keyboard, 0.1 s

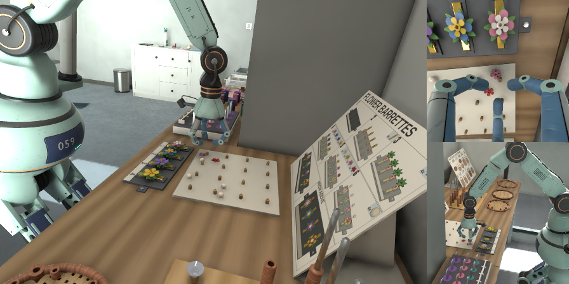R 7 332 734, 0 100 0, 73 0 68, 35, tips 0 -25 132, 22 13 133, -22 13 133. Base. Camera 383, 3 41 91, 100 -8 0

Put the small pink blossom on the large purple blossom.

> x1
